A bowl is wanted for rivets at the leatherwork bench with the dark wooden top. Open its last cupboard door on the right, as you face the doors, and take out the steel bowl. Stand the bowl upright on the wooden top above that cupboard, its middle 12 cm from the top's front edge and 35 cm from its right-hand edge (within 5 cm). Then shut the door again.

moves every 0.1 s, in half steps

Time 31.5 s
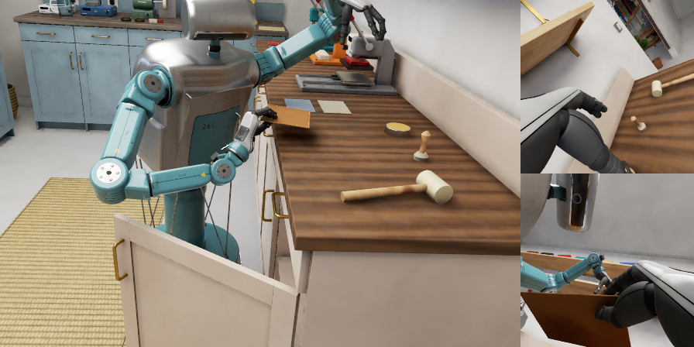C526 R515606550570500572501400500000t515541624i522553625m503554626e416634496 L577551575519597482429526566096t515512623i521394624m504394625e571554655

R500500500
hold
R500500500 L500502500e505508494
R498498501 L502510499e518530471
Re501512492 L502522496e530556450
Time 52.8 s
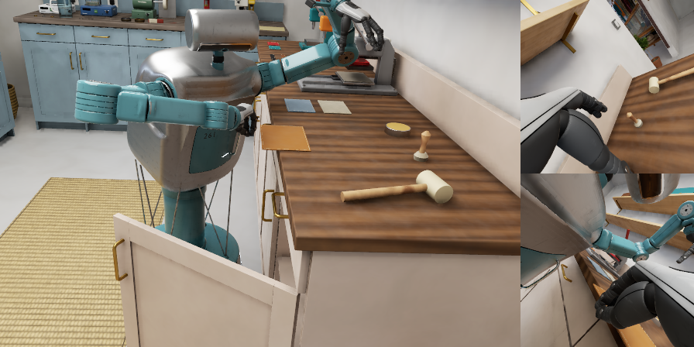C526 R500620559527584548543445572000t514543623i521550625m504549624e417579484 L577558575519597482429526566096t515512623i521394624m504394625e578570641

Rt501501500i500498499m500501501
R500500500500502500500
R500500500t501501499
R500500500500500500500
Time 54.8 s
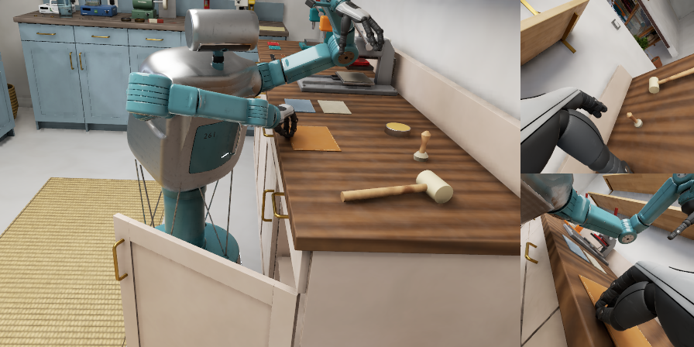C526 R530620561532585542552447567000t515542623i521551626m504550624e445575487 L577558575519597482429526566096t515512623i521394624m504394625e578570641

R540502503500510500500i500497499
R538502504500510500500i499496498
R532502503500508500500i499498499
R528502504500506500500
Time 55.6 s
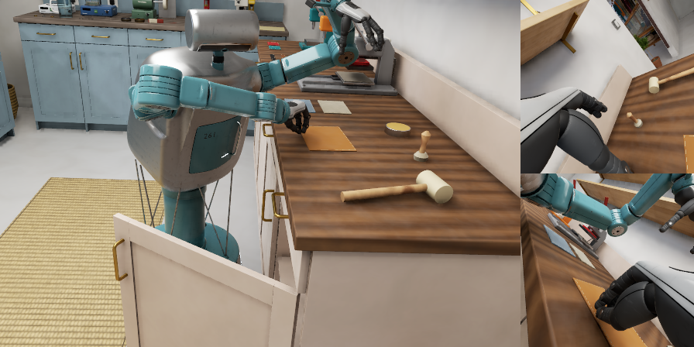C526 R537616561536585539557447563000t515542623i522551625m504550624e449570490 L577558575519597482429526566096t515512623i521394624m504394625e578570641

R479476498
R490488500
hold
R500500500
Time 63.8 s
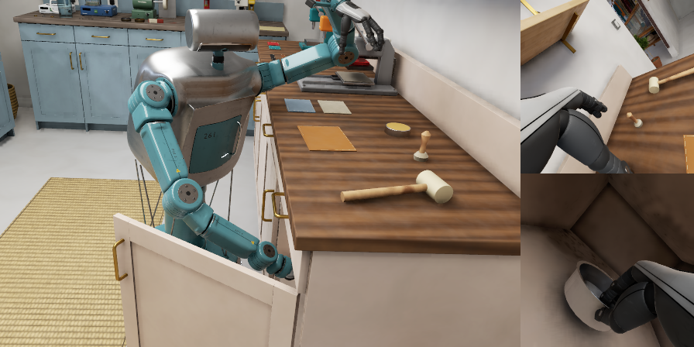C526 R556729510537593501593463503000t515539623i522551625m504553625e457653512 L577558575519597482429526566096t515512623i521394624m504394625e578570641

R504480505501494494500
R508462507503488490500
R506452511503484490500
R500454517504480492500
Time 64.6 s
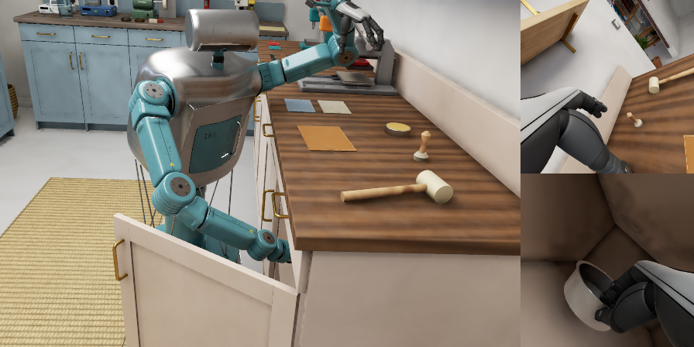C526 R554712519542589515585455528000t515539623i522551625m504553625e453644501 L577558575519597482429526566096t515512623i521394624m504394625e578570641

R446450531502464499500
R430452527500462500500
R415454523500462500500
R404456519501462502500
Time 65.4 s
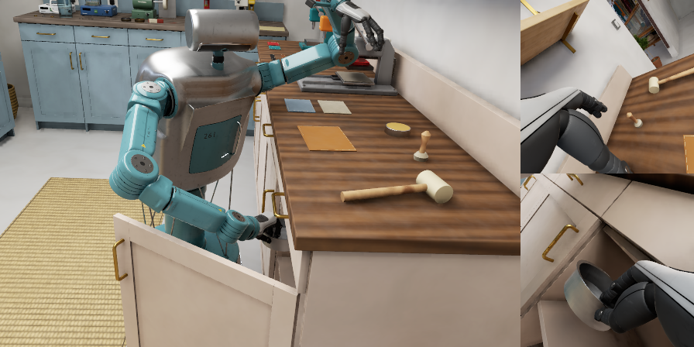C526 R518690527529589534561455565000t515539623i522551625m504553625e433623484 L577558575519597482429526566096t515512623i521394624m504394625e578570641

R410434493503470500500
R410436490503474500500
R412434486501476502500
R420426483501478502500
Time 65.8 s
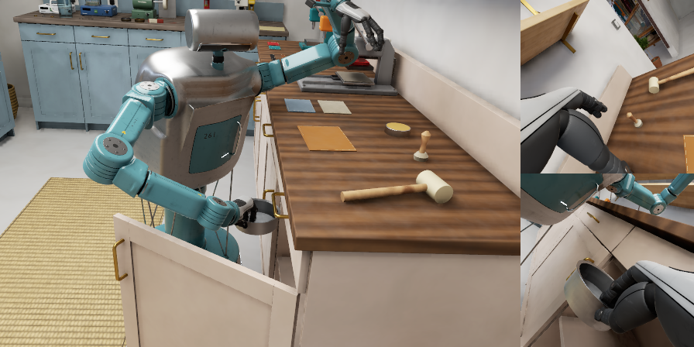C526 R499677525522589539549455575000t515539623i522551625m504553625e420612482 L577558575519597482429526566096t515512623i521394624m504394625e578570641

R437412482503482500500
R457400482504484499500
R472392483506488498500
R481390482503490498500
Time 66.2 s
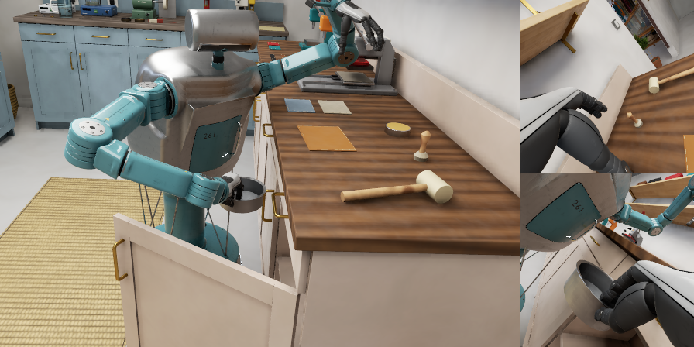C526 R490656521518588543541453579000t515539623i522551625m504553625e409603483 L577558575519597482429526566096t515512623i521394624m504394625e578570641

R487388480503494498500
R493388478
R496388475503500498500
R498390477
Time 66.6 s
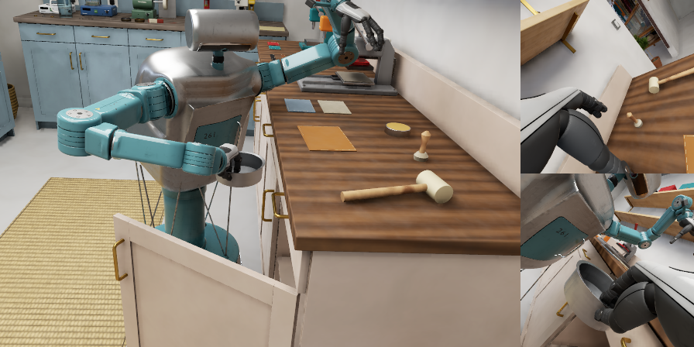C526 R489633517519588544538452579000t515539623i522551625m504553625e405597484 L577558575519597482429526566096t515512623i521394624m504394625e578570641

R502390479503502498500
R512390479503506498500t506529486i497476487
R530396480502508496500e519462498
R550408483502512496500
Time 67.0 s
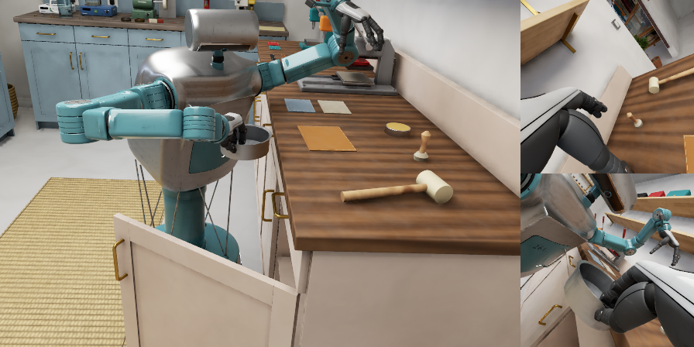C526 R493611512522587543541451577000t515539623i521551625m504553625e406591484 L576558575519597482429526566096t515512623i521394624m504394625e578570641

R575434484502516499500
R596462485501518502500
R608484487500520503500
R609494489498520501500
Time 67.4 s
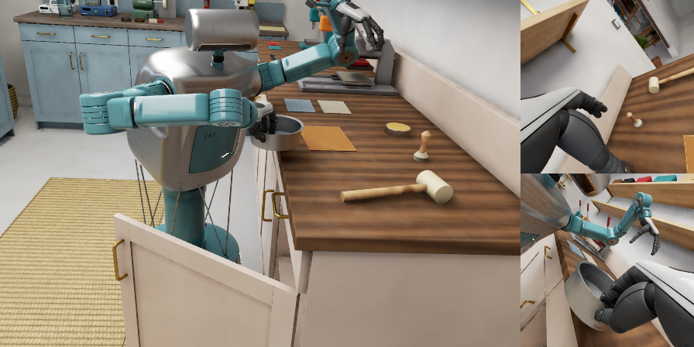C526 R513604509526588540551452571000t515539623i521551625m504553625e420585483 L577558574519597483429526566096t515512623i521394624m504394625e578570641

R603502488500520500500
R597506490500520500500
R590508493500518500500
R580508493499516498500
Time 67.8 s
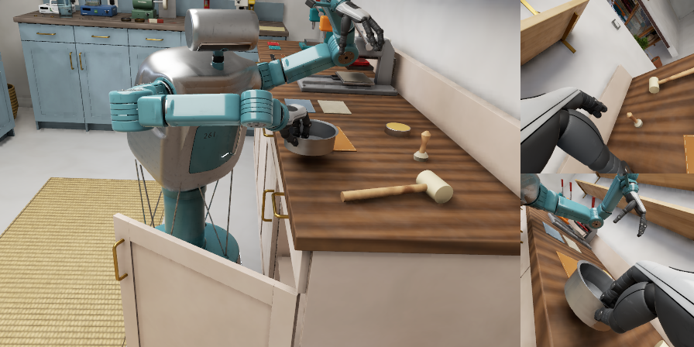C526 R533605507530588536560453564000t515539623i521551625m504553625e435582483 L577558575519597482429526566096t515512623i521394624m504394625e578570641

R562520493500514497500
R544530495500510497500
R523538498
R507538500e503510498
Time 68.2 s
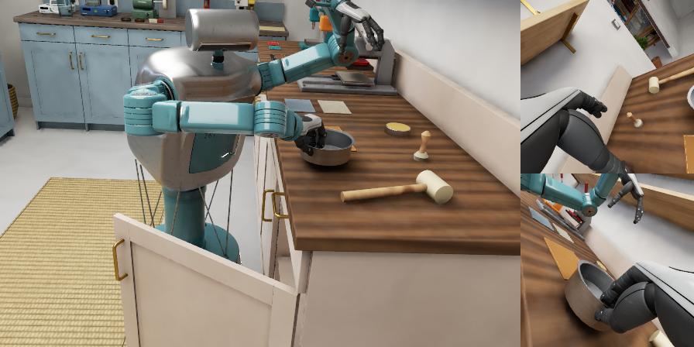C526 R541611506533588534564453561000t515539623i521551625m504553625e442585484 L577558575519597482429526566096t515512623i521394624m504394625e578570641

R500534500e496506498
R500524500e496508498
R498512501e496508498
R498504501e499506498
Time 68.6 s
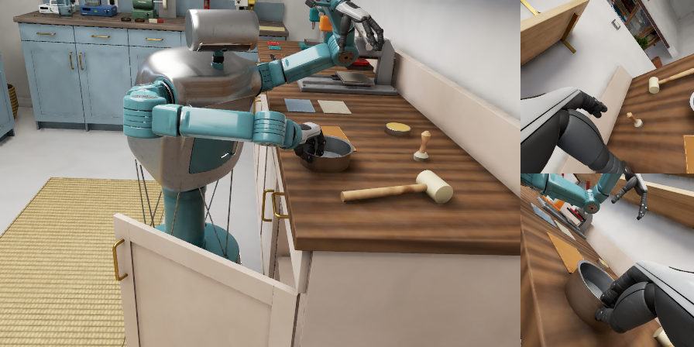C526 R541615506533588534563452561000t515539623i521551625m504553625e442586484 L576558575519597482429526566096t515512623i521394624m504394625e578570641

hold
Rt507528486
hold
R500498500
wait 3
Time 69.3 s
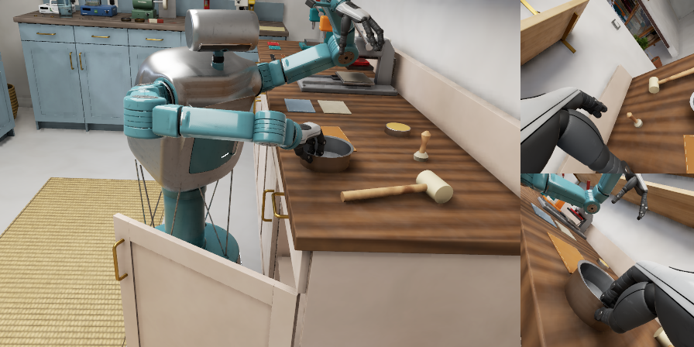C526 R541615507533588534563453561000t515539623i521551625m504553625e442586484 L577558575519597482429526566096t515512623i521394624m504394625e578570641

R500500500t504518493i499485493m500494497
Rt501503499i500497499m500499499
Rt500499500i501501500m500501500
Rt502499500i504501500m500502500
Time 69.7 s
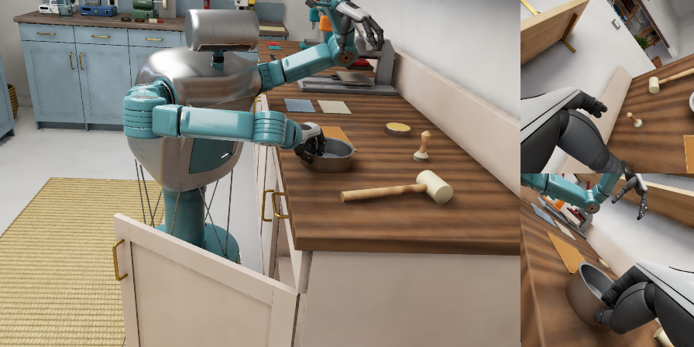C526 R541615507533588534563452561002t514537623i520553626m504554625e442586484 L577558575519597482429526566096t515512623i521394624m504394625e578570641

Rt501498500i501501500m500502500
Rt501498500i500501500m500503500
Rt500492500i500510499m500509500
Rt500487500i500518500m500513500
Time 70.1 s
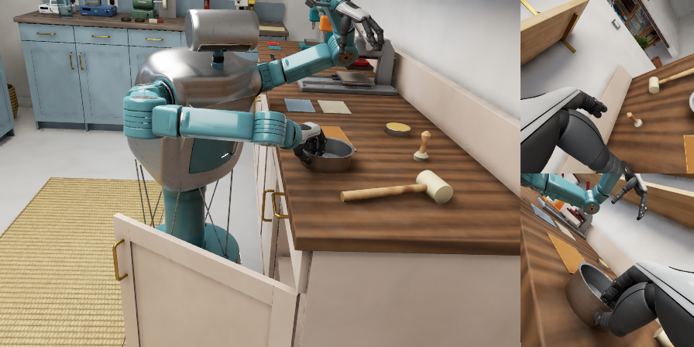C526 R541615507533588535563452561013t515532624i521558625m504560625e442586484 L577558575519597482429526566096t515512623i521394624m504394625e578570641

Rt500488501i500516500m500513501
Rt500493501i500509500m500508500
hold
hold
R500496500
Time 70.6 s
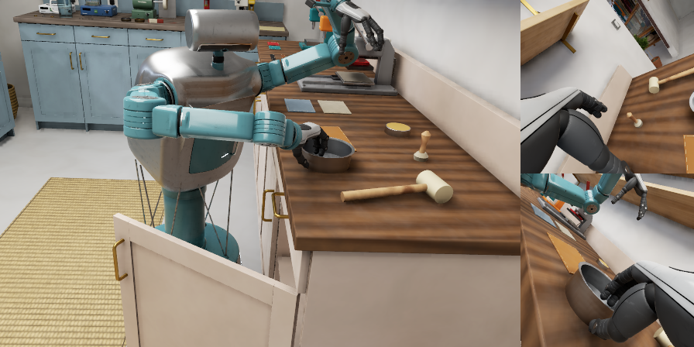C526 R541615507533588535563452561034t515522625i521571625m504571625e442586484 L577558575519597482429526566096t515512623i521394624m504394625e578570641

R499482498
R496464498
R494446495
R490438490498502501500
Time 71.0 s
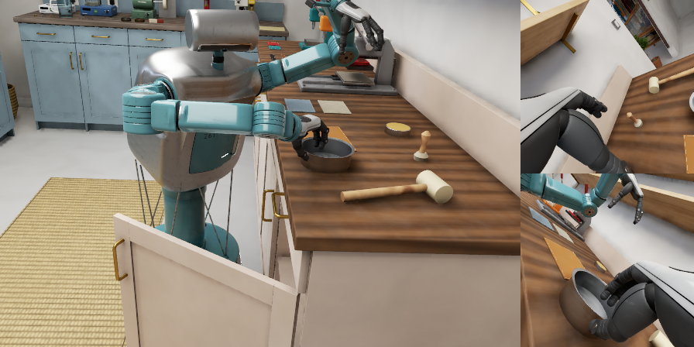C526 R540609506533588535563452561034t515522625i521571625m504571625e442583484 L577558575519597482429526566096t515512623i521394624m504394625e578570641

R485438484
R481444482
R483452480
R486464485
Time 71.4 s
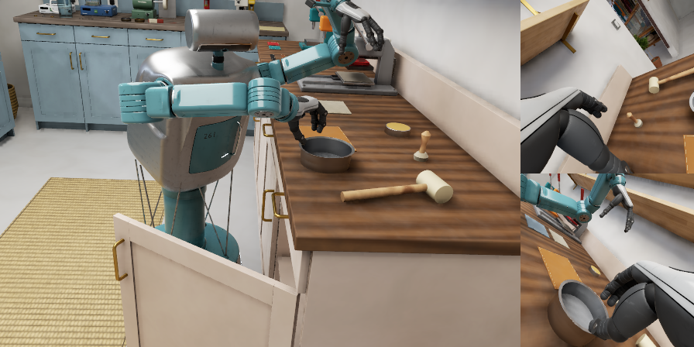C526 R537597502533588534564453561034t515522625i521571625m504571625e440578485 L577558575519597482429526566096t515512623i521394624m504394625e578570641

hold
hold
R500500500
hold
R499500498
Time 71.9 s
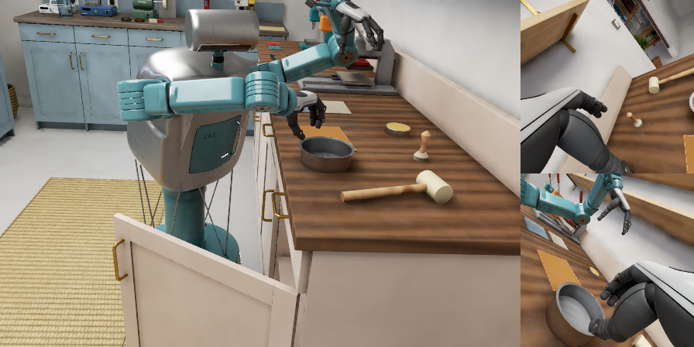C526 R536594501533588534564453561034t515522625i521571625m504571625e440577485 L577558575519597482429526566096t515512623i521394624m504394625e578570641

R485512486503500500500
R467528472504498502500
R449544458506500501500
R438552451507500502500
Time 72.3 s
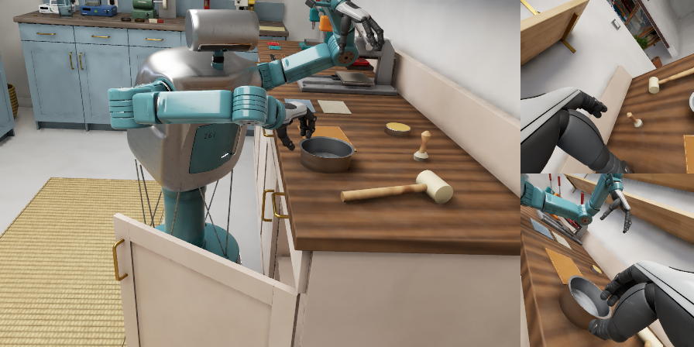C526 R528601495532587536564451559034t515522625i521571625m504571625e435581484 L577558575519597482429526566096t515512623i521394624m504394625e578570641

R429558448507500502500
R423562448507500502500
R422566449507502502500
R422568453507502502500e444530499
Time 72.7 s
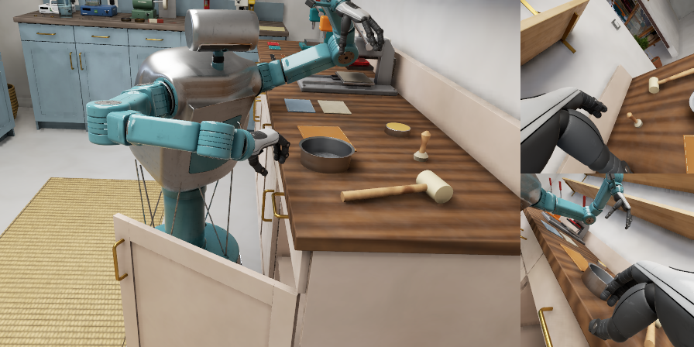C526 R512614485532586541565449556034t515522625i521571625m504571625e423589482 L577558575519597482429526566096t515512623i521394624m504394625e578570641

R420568457507504502500
R419568458507504502500
R417568462505504504500
R416568465505506504500
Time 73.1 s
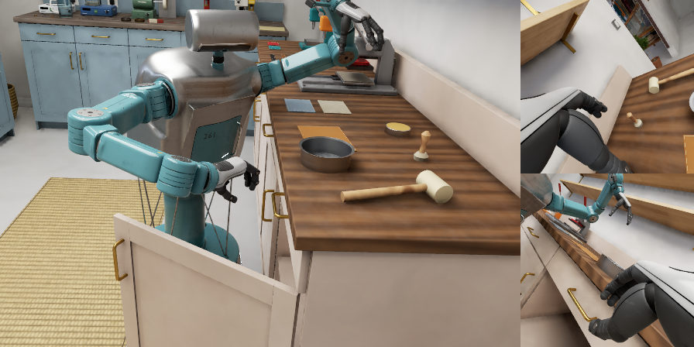C526 R495628476532584543568448552034t515522625i521571625m504571625e411596483 L577558575519597482429526566096t515512623i521394624m504394625e578570641

R414566469505506504500
R413566470505506504500
R414566475504508502500
R412566479504508502500
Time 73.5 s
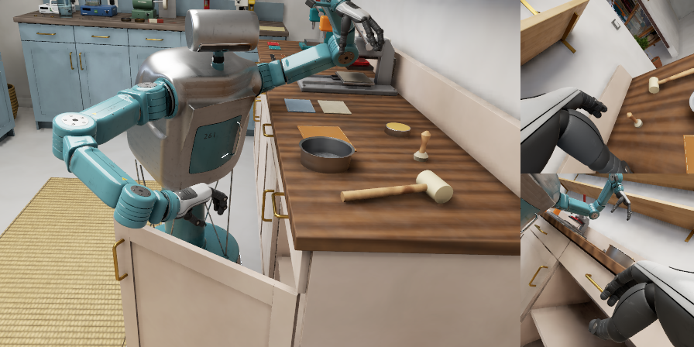C526 R477642471533583545571447546034t515522625i521571625m504571625e401601485 L577558575519597482429526566096t515512623i521394624m504394625e578570641

R408564481502508503500
R408564484502510503500
R407564489502510503500
R408564497502510503500
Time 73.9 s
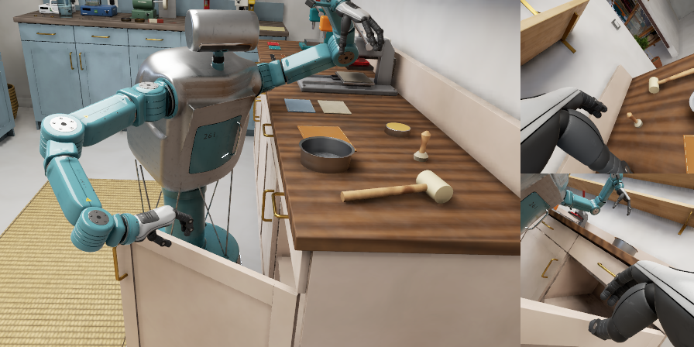C526 R457656468535583544575447539034t515522625i521571625m504571625e392604490 L577558575519597482429526566096t515512623i521394624m504394625e578570641

R408564504504508505500
R410562513504508505500
R418560527504506502500
R433556540506504501500
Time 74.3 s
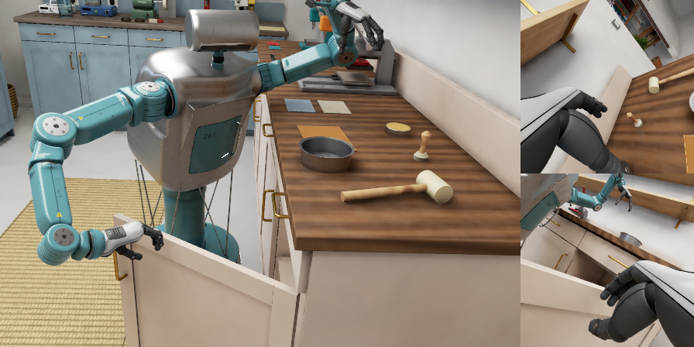C526 R439668472536582545578448534034t515522625i521571625m504571625e385606494 L577558575519597482429526566096t515512623i521394624m504394625e578570641

R461544552509500498500
R490528557511496494500
R510512557511494492500
R521504552511494492500
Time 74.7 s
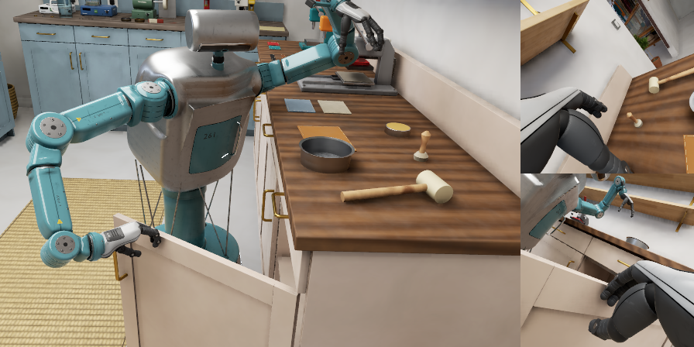C526 R438673484538577551575442531034t515522625i521571625m504571625e381606496 L577558575519597482429526566096t515512623i521394624m504394625e578570641

R528502551510494490500
R532502553510492490500
R536500555512492489500
R540500557512492489500
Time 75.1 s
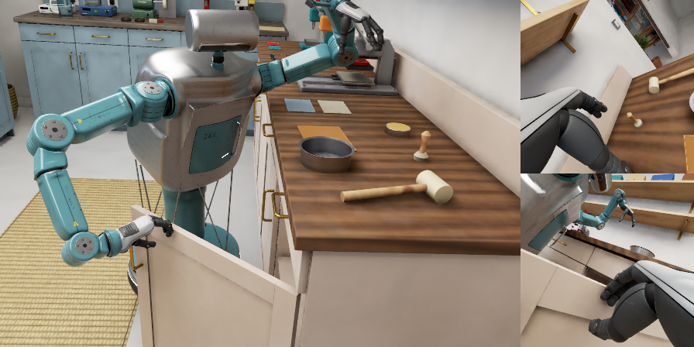C526 R445673495541570559569434530034t515522625i521571625m504571625e382607496 L577558575519597482429526566096t515512623i521394624m504394625e578570641

R547502560512492489500
R551502562510492487500e522508486
R558502564510492487500e530512483
R562500563509492488500e531512482
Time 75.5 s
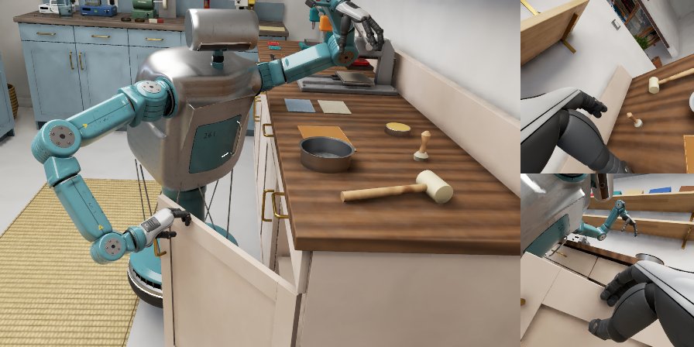C526 R456673509543561567561426529034t515522625i521571625m504571625e386609493 L576558575519597482429526566096t515512623i521394624m504394625e578570641

R568502564510492490500
R574502562507494490500
R577500560507496490500
R576500555506496491500
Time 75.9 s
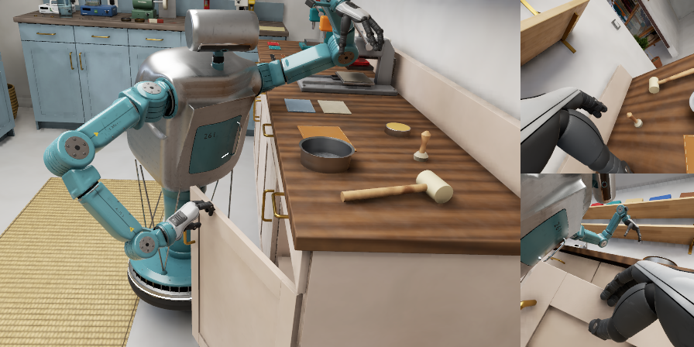C526 R472673522544554572554420527034t515522625i521571625m504571625e395614489 L576558575519597482429526566096t515512623i521394624m504394625e578570641

R576502548504496492500
R575500544503498490500
R573500538501500492500e556522488
R571500532501502494500
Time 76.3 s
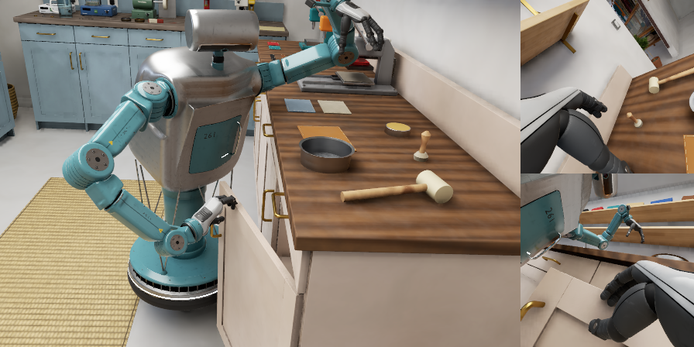C526 R488673531546550574549417526034t515522625i521571625m504571625e406620486 L576558575519597482429526566096t515512623i521394624m504394625e578570641

R568500527499502496500
R564500525501502494500
R560500523501502494500
R557500520499504496500
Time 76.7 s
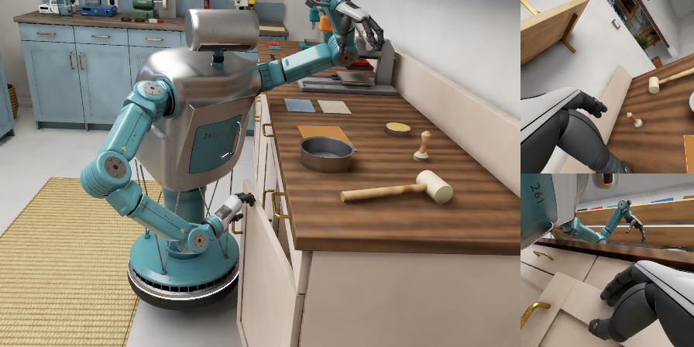C526 R501673536548548573546415525034t515522625i521571625m504571625e416625486 L577558575519597482429526566096t515512623i521394624m504394625e578570641

R554500515
R547500512499504498500
R543500510499504498500
R539500508498504497500
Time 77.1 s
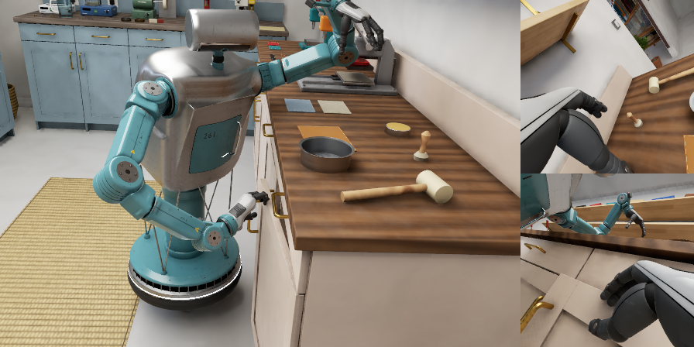C526 R511673538551548572545414525034t515522625i521571625m504571625e423628486 L577558575519597482429526566096t515512623i521394624m504394625e578570641

R536500508
R532500506499502498500
R526500505499504498500e523504500
R522500503
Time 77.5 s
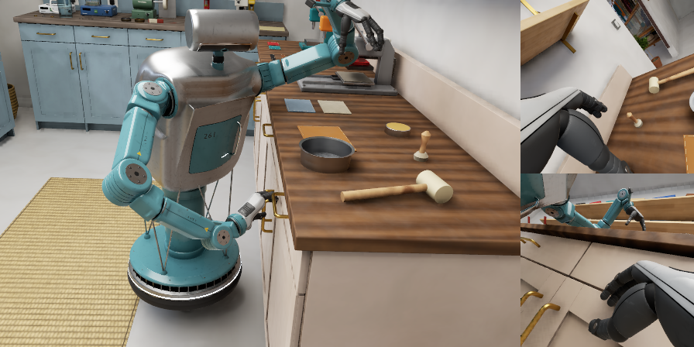C526 R517673540553548570545414525034t515522625i521571625m504571625e428630487 L577558575519597482429526566096t515512623i521394624m504394625e578570641

R515500504
hold
hold
hold
R482494499t500496500i500504500m500504500
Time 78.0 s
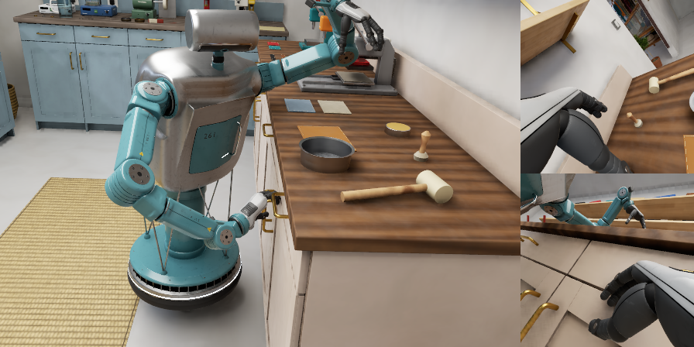C526 R519673540553548570545414525034t515522625i521571625m504571625e430630487 L577558575519597482429526566096t515512623i521394624m504394625e578570641

R463486498t500491500i500509500m500510500
R450482497
R444480499
R443478498
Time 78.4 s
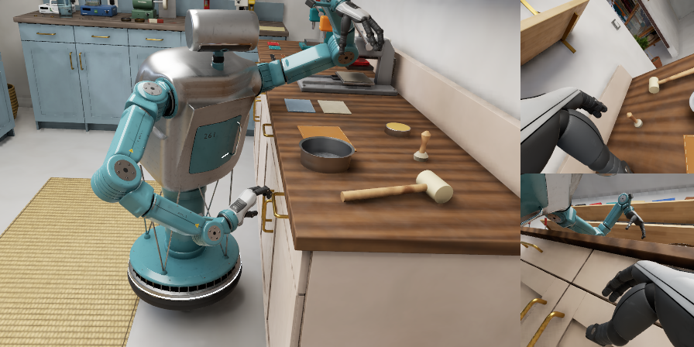C526 R509670539553548570545414525051t515514625i521580625m504580625e421626485 L577558575519597482429526566096t515512623i521394624m504394625e578570641

R446478498
R453482498
R462488499
R479494498
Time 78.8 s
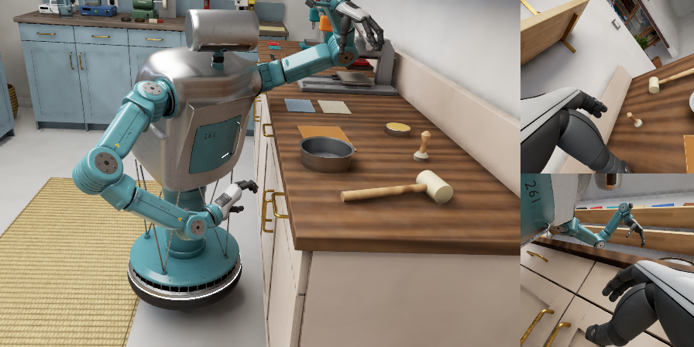C526 R499666539553548570545414525052t515514625i521580625m504581625e411622486 L577558575519597482429526566096t515512623i521394624m504394625e578570641

hold
R500500500
hold
hold
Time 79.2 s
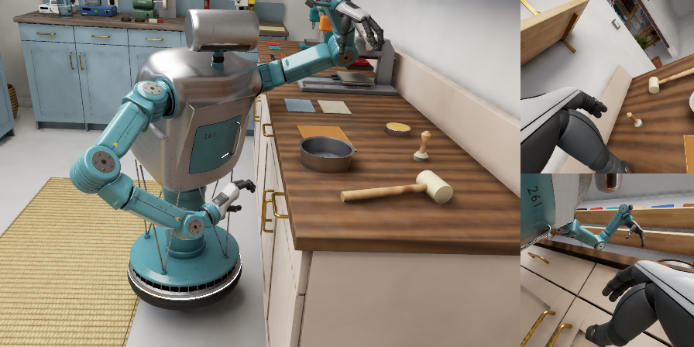C526 R498666539553548570545414525052t515514625i521580625m504581625e410622486 L577558575519597482429526566096t515512623i521394624m504394625e578570641

hold
hold
hold
hold
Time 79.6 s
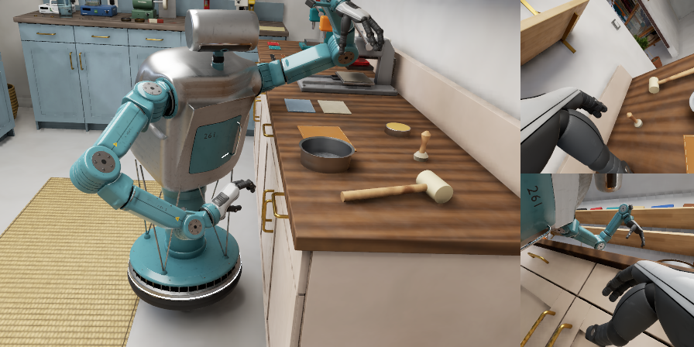C526 R498666539553548570545414525052t515514625i521580625m504581625e410622486 L577558575519597482429526566096t515512623i521394624m504394625e578570641

done
